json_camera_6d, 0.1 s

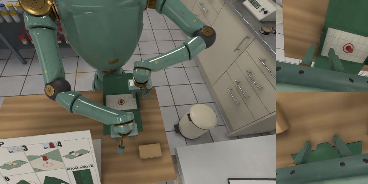R -67 220 704, -8 53 84, -99 7 -13, 60. L 0 19 781, -9 54 84, -99 7 -15, 36. Base. Camera 727, 8 -53 -84
{"right": {"position": [-0.067, 0.220, 0.704], "rotation": [0.126, 0.845, -0.520, -0.989, 0.066, -0.132], "gripper": 0.060}, "left": {"position": [0.000, 0.019, 0.781], "rotation": [0.140, 0.840, -0.524, -0.986, 0.071, -0.149], "gripper": 0.036}, "base": [0.000, 0.000, 0.000]}

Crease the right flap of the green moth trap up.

{"right": {"position": [-0.068, 0.217, 0.707], "rotation": [0.127, 0.845, -0.519, -0.989, 0.067, -0.132], "gripper": 0.060}, "left": {"position": [0.007, -0.013, 0.801], "rotation": [0.166, 0.828, -0.536, -0.960, 0.010, -0.281], "gripper": 0.036}, "base": [0.000, 0.000, 0.000]}
